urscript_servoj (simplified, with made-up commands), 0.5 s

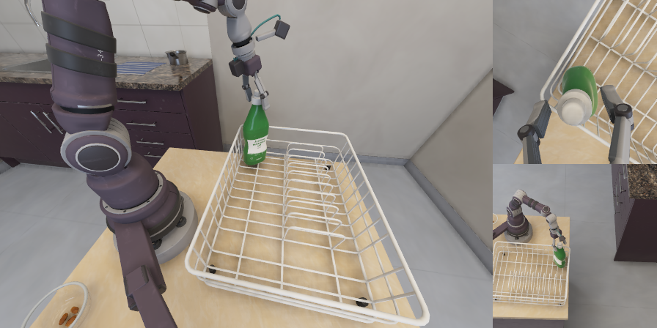R joints 6 16 22 89 19 55 -2, 321 38 226, 34 0 -94, -2 -100 -1, 52. Camera 50 -274 392, 44 58 -68, 80 -61 0
servoj([0.1097, 0.2795, 0.3925, 1.5615, 0.3357, 0.9538, -0.0380])
rq_move(110)

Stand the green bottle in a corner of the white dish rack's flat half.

servoj([0.1383, 0.0915, 0.4011, 1.5602, 0.3171, 1.1467, -0.0367])
rq_move(2)
